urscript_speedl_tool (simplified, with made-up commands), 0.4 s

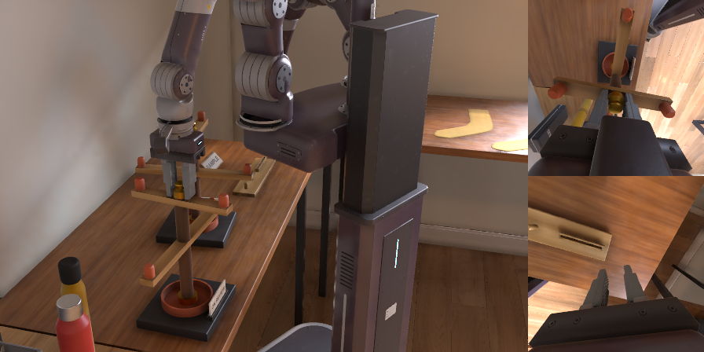R 24 753 1923, 0 100 1, -23 -1 97, 30. L -169 562 1115, 0 100 0, 93 0 -36, 29. Base. Camera 856, 0 43 90, 100 1 0

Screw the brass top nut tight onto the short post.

right: speedl(in_tool([0.000, 0.000, 0.000, 0.00, 0.00, 0.00]), a=5)
right: rq_move(174)
left: speedl(in_tool([0.001, 0.000, 0.001, 0.00, 0.00, -0.01]), a=5)
left: rq_move(135)
set_base([0.000, 0.000, 0.000])
